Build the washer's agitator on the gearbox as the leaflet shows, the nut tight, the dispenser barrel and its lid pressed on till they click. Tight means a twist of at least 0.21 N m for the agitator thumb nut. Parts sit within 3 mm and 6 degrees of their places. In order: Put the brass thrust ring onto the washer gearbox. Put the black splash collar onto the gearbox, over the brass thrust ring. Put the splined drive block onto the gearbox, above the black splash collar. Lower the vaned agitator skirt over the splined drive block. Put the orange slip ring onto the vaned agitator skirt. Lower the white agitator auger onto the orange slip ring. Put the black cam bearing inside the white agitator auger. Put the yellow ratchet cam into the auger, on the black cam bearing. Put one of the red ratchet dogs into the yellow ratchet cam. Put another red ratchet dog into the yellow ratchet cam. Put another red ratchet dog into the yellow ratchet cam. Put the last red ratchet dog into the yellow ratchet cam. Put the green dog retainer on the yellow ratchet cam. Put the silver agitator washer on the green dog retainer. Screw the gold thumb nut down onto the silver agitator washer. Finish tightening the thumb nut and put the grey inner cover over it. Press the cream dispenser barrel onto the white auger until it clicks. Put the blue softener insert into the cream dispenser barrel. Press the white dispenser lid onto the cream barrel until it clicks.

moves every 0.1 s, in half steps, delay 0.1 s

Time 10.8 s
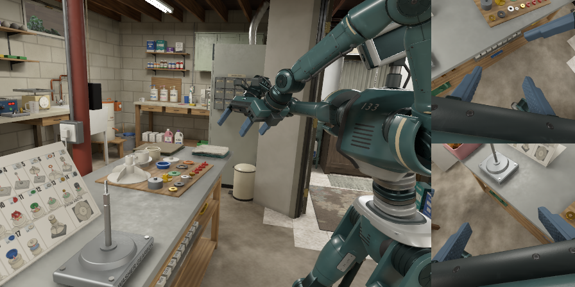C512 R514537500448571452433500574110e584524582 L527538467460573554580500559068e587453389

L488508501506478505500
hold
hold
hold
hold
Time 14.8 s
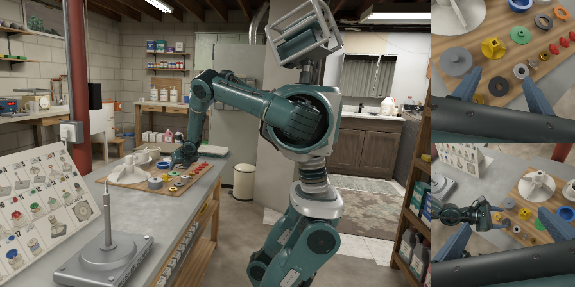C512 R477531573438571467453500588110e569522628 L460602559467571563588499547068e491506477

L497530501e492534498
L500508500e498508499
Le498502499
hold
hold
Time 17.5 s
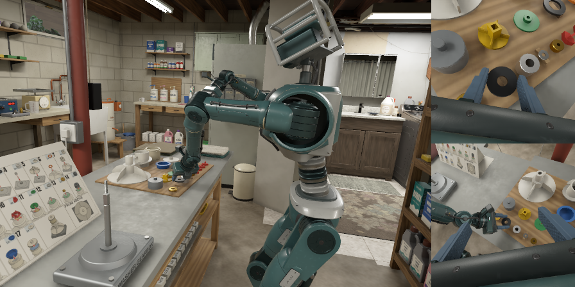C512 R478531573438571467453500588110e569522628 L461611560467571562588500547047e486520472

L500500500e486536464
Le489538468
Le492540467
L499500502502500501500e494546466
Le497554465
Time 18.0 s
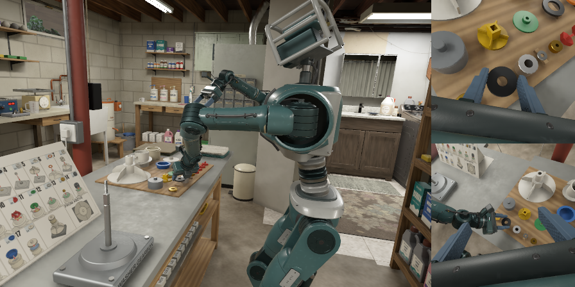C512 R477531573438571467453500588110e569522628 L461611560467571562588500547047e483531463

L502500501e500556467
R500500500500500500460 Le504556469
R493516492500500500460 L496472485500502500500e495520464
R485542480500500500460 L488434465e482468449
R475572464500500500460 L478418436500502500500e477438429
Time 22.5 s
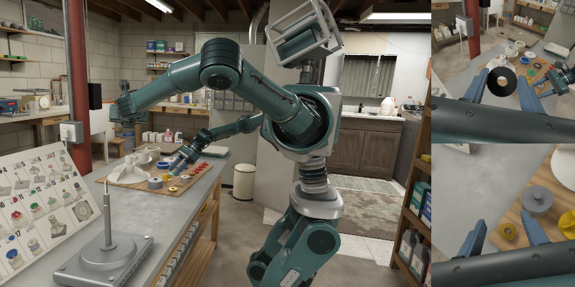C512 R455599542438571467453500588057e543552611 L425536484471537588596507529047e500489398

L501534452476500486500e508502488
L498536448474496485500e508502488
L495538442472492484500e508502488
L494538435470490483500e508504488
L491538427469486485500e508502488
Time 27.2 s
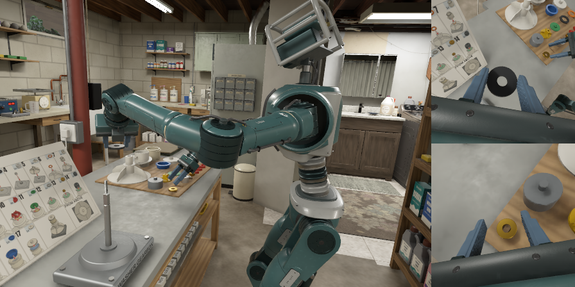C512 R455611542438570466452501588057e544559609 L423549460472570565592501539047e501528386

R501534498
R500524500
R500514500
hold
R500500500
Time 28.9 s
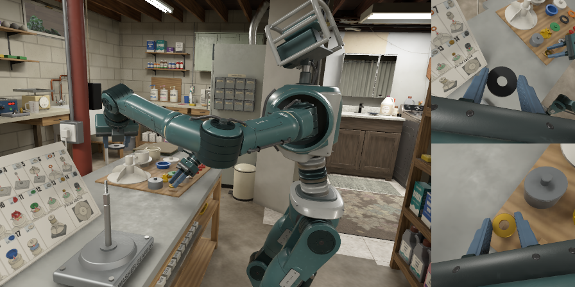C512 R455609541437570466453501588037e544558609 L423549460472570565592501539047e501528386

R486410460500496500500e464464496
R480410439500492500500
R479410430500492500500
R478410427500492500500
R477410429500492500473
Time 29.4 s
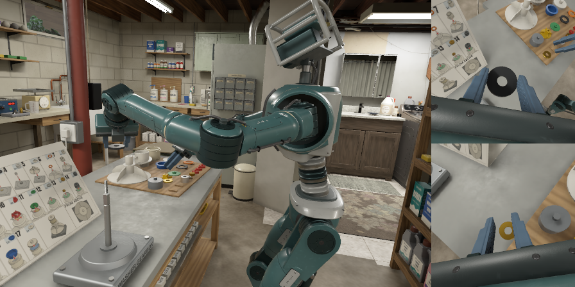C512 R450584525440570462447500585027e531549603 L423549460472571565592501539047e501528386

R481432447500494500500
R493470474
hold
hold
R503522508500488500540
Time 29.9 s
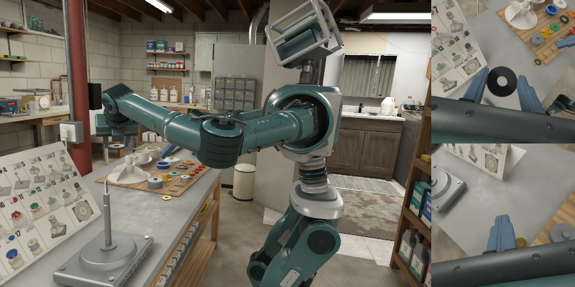C512 R448575518441570461445500584000e525546599 L423549460472570565592501539047e501528386

R506550514500474500540
R510578525501462498540
R514596531502454501540
R512604530501456503540
R509600522500464500500
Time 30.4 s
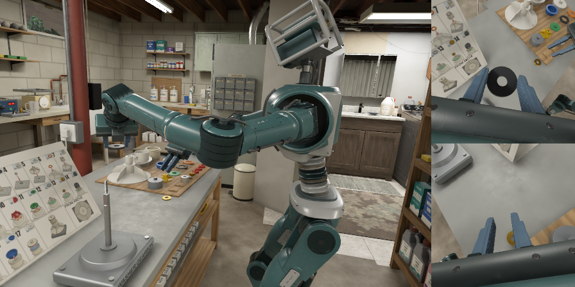C512 R450596525457571443420500560035e531551603 L423549460472570565592501539047e501528386

R506580512500480500500
R503556504
R503530499
hold
hold
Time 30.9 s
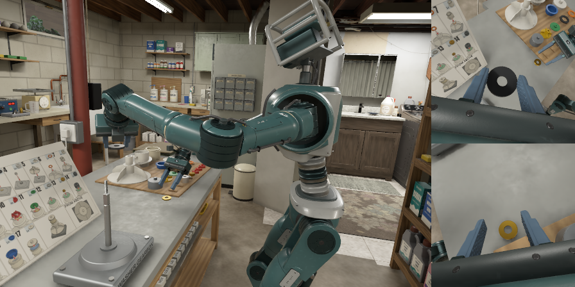C512 R451610526463570440415500553057e533557600 L423549460472570565592501539047e501528386

hold
R499518502
R499536502
R500542500
R500540500
R500534500
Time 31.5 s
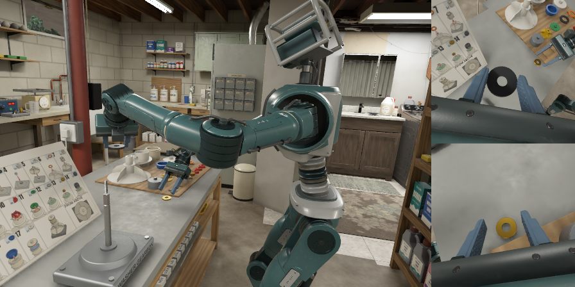C512 R451618526463571440415500553057e533561597 L423549460472570565592501539047e501528386

R499524502
R500512500
hold
R500500500
hold
R500500500502500501460
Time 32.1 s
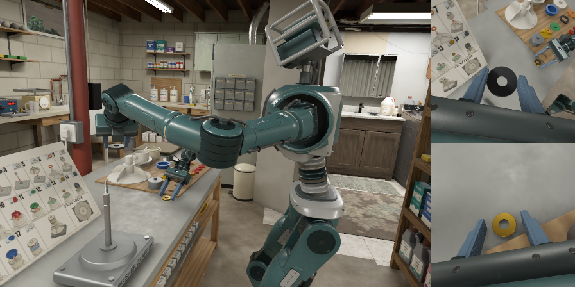C512 R451621526463571440415500553057e533562596 L423549460472570565592501539047e501528386

R500500500502500501460
R500500500500500500460
R500500500500500500460
R500500500500500500461
hold
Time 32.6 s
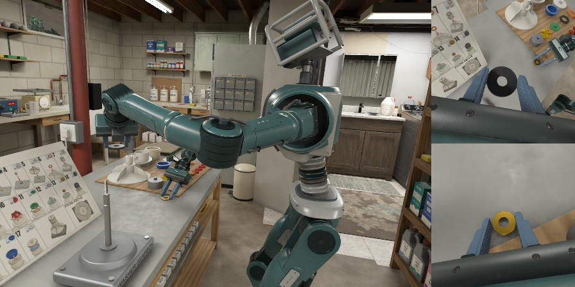C512 R451621526462571440415500553037e533562596 L423549460472570565592501539047e501528386

R500496500
R500478500
R498454499
R497426492500502500500
R493402481500506500500
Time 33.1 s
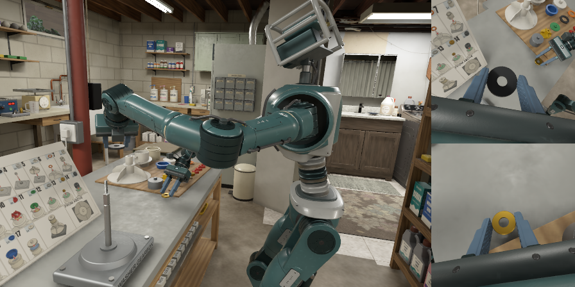C512 R451614526462571440415499553037e532558599 L423549460472570565592501539047e501528386

R486392464501512498500
R481390451498516499500
R479388443498518499500
R479386443500520500500
R480386444500520500500
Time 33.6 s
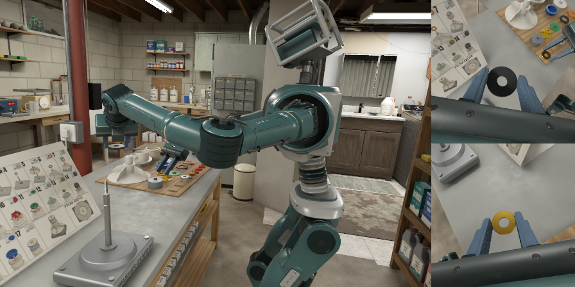C512 R446584515455571446423500564037e523545596 L423550460472571565592501539047e501528386

R480390446500520500500e453442459
R480390446500520500500
R482398449500518500500
R486418460499514502500
R489442472499510502500
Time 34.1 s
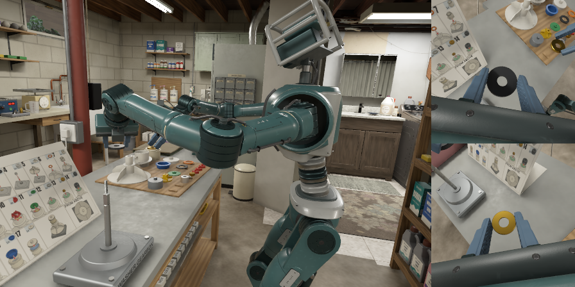C512 R442555500446571455436500577037e512531584 L423549460472570565592501539047e501528386

R494470486498506499500
R498490495
R500500500500500500500
hold
B500500501
B502501509
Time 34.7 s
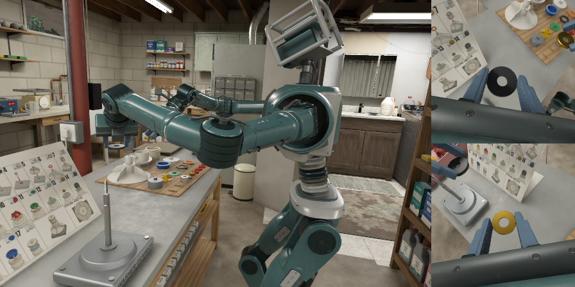C512 R440549497444571457439500579037e511528582 L423549460472570565592501539047e501528386

B506503523
B509506538
B512508551
B515509562
B516510568
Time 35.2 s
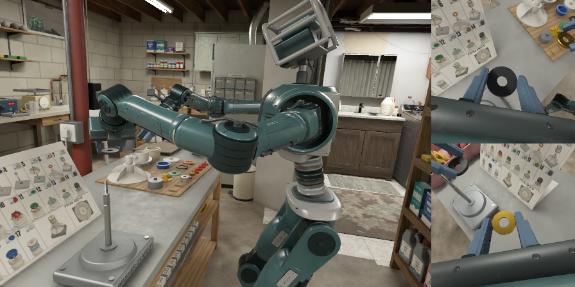C512 R436550477450571450429500570037e492529567 L424549438464571561586501550047e513528373

B516511569
B515510565
B513509558
B511507548
B508505535
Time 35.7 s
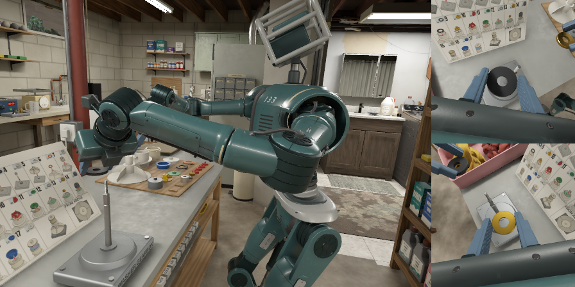C512 R436550438464571439414500551037e469528540 L433550397450570551572500570047e535528356

B504502518
hold
hold
hold
hold
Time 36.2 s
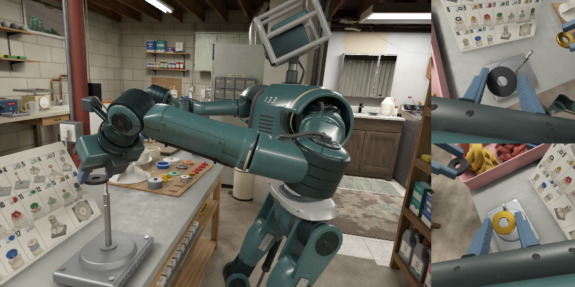C512 R437549431467571438412500547037e466529537 L436549390448571548568501573047e538528355

hold
hold
R491512482
R482524464
R475530455
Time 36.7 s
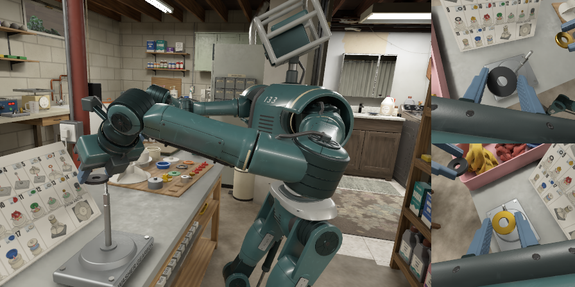C512 R435551429467571438412500547037e466529533 L436549390448571548568501573047e538528355

R475530455499498502500
R482530464
R487530476
R492538489
R499548497
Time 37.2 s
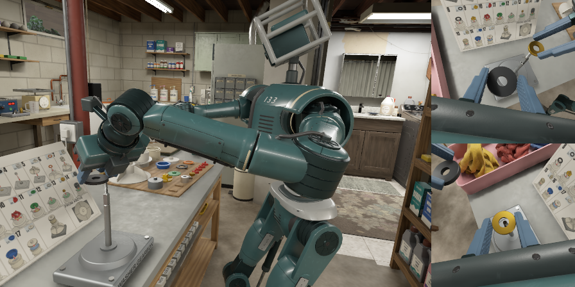C512 R430560419467571437411500546037e468533524 L436549390448570548568501573047e538528355

R500548500
R500542500
R500534500
R502528501
R502516501
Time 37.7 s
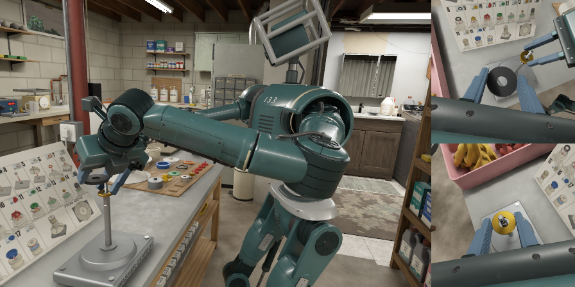C512 R430571419467571437411500546037e469539525 L436549390448570548568501573047e538528355

hold
hold
R500522500
R500546500
R500564500
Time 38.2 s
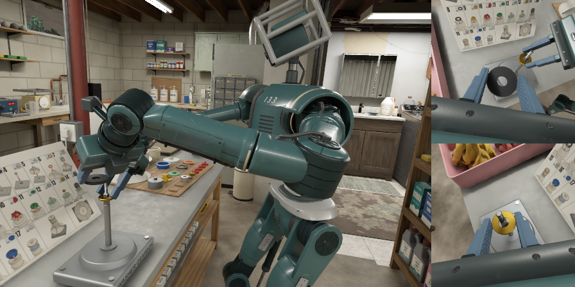C512 R430578419467571437411500546037e470542525 L436549390448570548568501573047e538528355

R500570500
R500574500
R500574500
R500570500
R500566500
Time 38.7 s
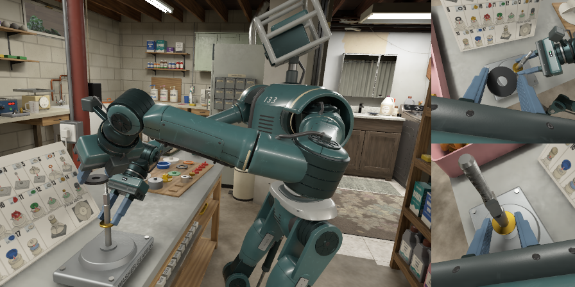C512 R430596419467571437411500546037e473551523 L436549390448571548568501573047e538528355

R500552500
R500536500
R500526500
R500522500
R500512500
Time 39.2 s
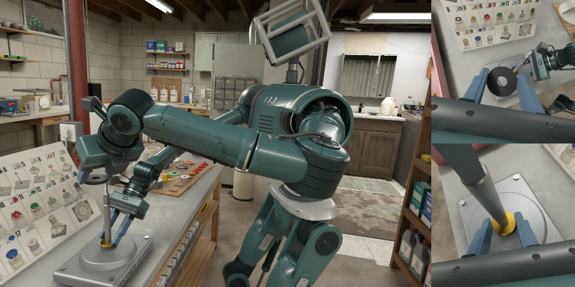C512 R430608419467571437411500546037e476556521 L436549390448570548568501573047e538527355

hold
R500510500
hold
R500508500
R500504500
R500502500501500498514
R500500500
hold
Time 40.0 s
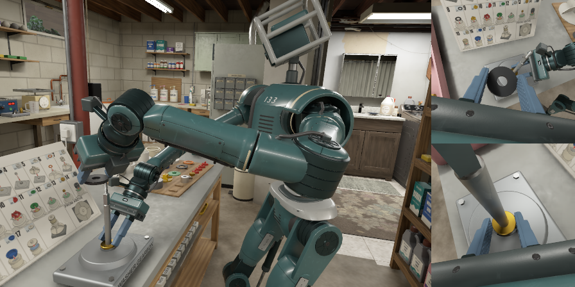C512 R430608419468570437411501546043e476556522 L436550390448570548568501573047e538528355

hold
R500496500 L500500504
R504480506 L505506522
R505458513 L510514545
R497432525502504501500 L514522567
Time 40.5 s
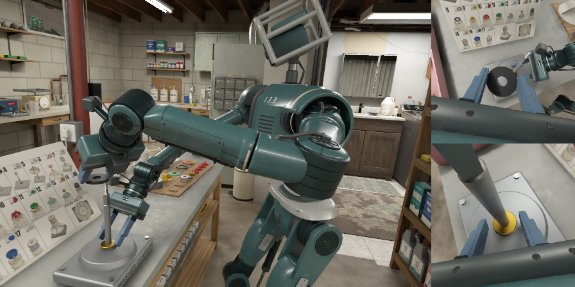C512 R431605420468571437411500546051e474554524 L437551393448571548568501573047e538528354

R487414540503508499504 L517526579501498498500
R474414563503514499500 L515522570
R460418583504518497500e479454566 L512516553
R454422591504522497500e482450565 L507508528
R454422591504522497500
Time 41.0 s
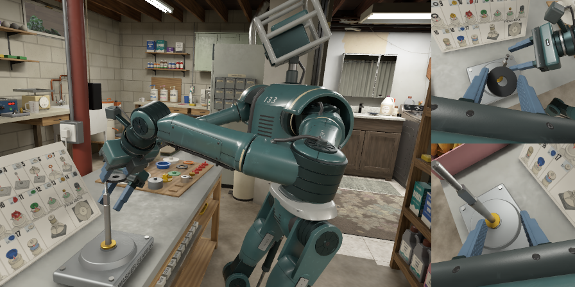C512 R424582436461572443417500556055e469543540 L440556410448571548568500574047e537530355

R456424592504522495500 L500500500
R456422592504522495500
R456424590504522495500
R459428585504520497500
R466442566504516497500
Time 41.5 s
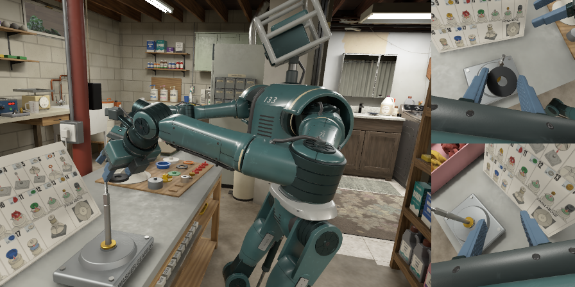C512 R412561461453576455431500572055e468531554 L440556411448571548568500574047e537530355

R476460546501510498500
R488480525501506498500
R496494509
hold
hold
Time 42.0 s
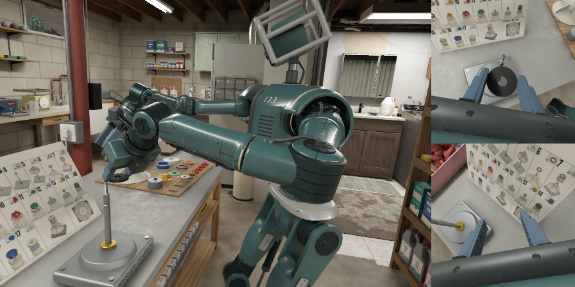C512 R407553470451577459436500577055e468528557 L440556411448571548568500574047e537530355

hold
hold
L482502514
L465502527
L456504536
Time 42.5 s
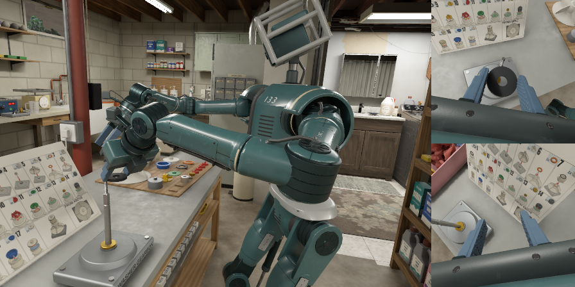C512 R407554469451577459436500577055e468528556 L435556414448571548568500574047e533530357

L456506536
L466512528
L479520516
L492534507
L499546502
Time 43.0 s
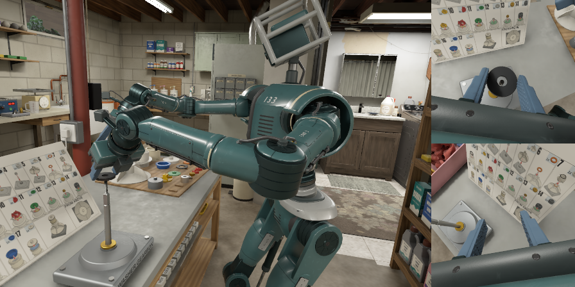C512 R408554469451577459436500577055e468528556 L429561420448571548568500574047e525532362

L500548500
L500542500
L500532500
L500526500
L500514500
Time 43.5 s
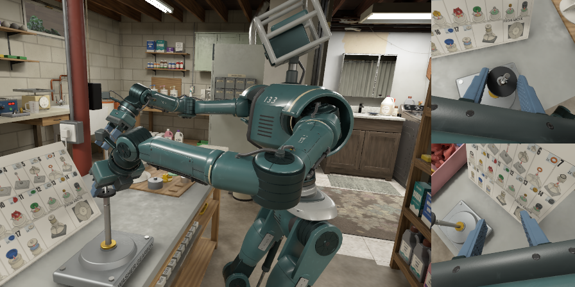C512 R408553469451577459436500577055e468528556 L429571420448571548568500574047e526537362

hold
hold
hold
L500520500
L500544500
L500562500e503518504
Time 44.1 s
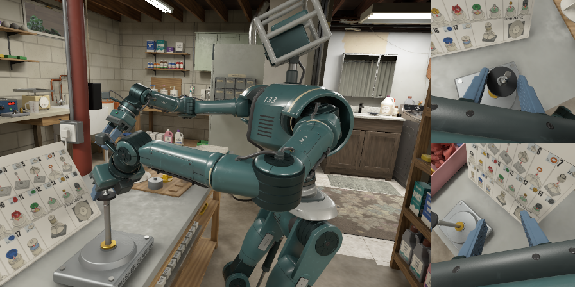C512 R408554469451577459436500577055e468528556 L429577420448571548568500574047e526539362

L500570500
L499576497
L499574497
L499570497
L499564497
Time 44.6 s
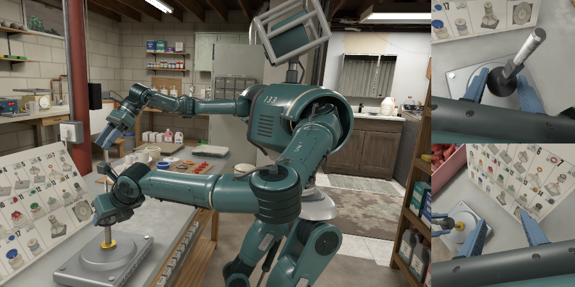C512 R408554470451577459436500577055e468528556 L429594420448571548568500574047e526546365

L499550497
L499536497
L499526497
L499520497
L499512497
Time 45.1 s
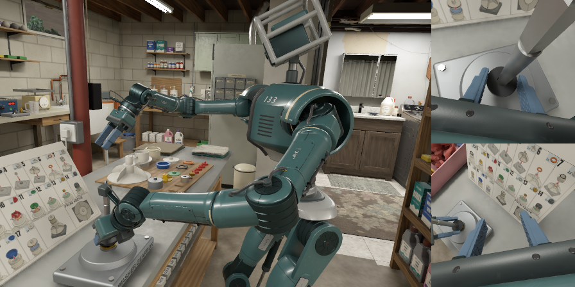C512 R408554469451577459436500577055e468528556 L429606420448571548568500574047e526551367

L499504497
hold
hold
L499502497500498500515
hold
hold
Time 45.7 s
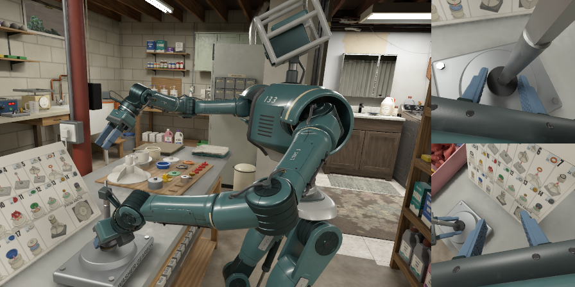C512 R408554469451577459436500577055e468528556 L429607419448571548567500574059e526551367

hold
L502488501
L506470496
L508444493
L504418495
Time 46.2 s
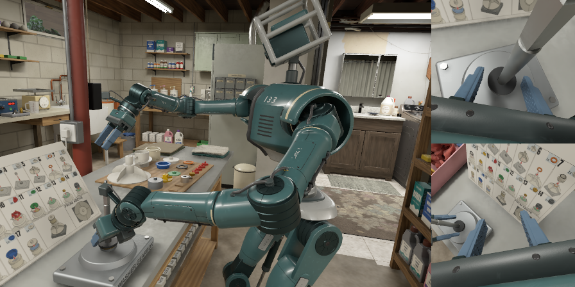C512 R407554469451577459436500577055e468528556 L430600419447571548567500574062e527548365

L501398498
L502388501
L502382501e495446487
L502380501
L505380504
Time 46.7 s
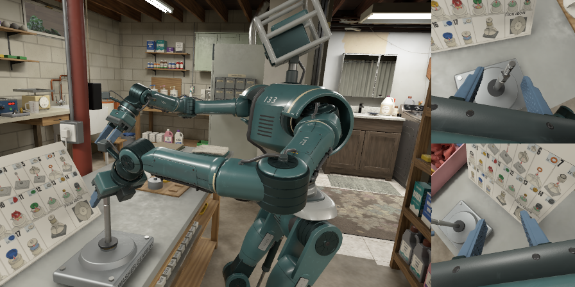C512 R407554469451577459436500577055e468528556 L430566419447570548567500574062e527535361

L509382518
L518394540498506499496
L531412568498518499500
L540436588500524500500
L548462603502528501500
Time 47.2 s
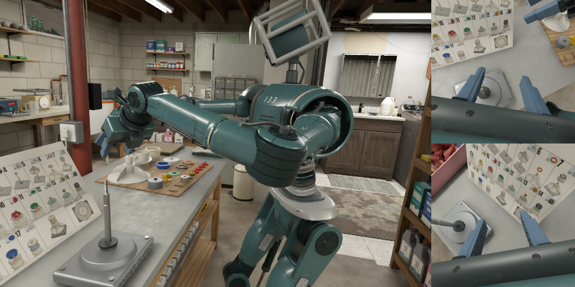C512 R407554469451577459436500577055e468528556 L438542435454571554576500565058e522525363

L552482609500528500500
L552494612500528500500
L551514607500526500500e466502530
L544540592501524498500e472514526
L531554564501516498500e482524518
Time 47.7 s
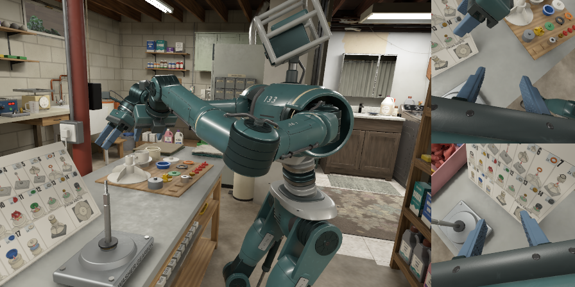C512 R408553469451577459436500577055e468528556 L450545462468571562589500546058e513526370

L516554532502508501500e493524510
L505540509
L500520500
hold
L500500500
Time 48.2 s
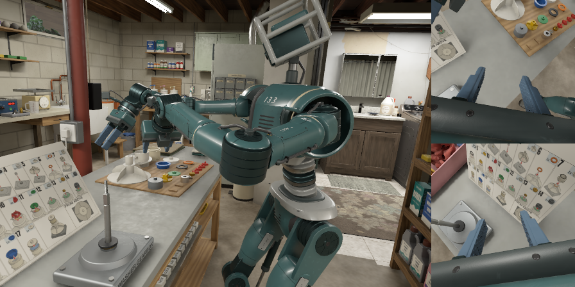C512 R407554469451577459436500577055e468528556 L452553466470571564590500543058e513530371

hold
B500498499
B499494495
B499488491
B499482486
B498476482
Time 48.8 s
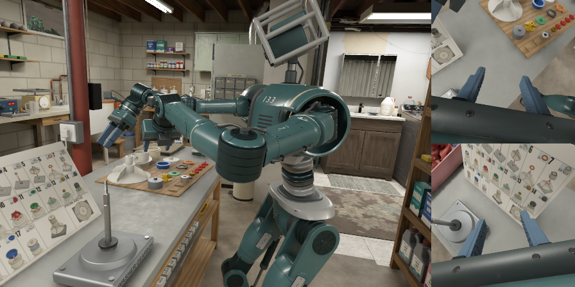C512 R406554481449577461439500579055e469528564 L451553475472570565592500540058e509530377

B498472479
B497469476
B497467475
B497466474
B497466474
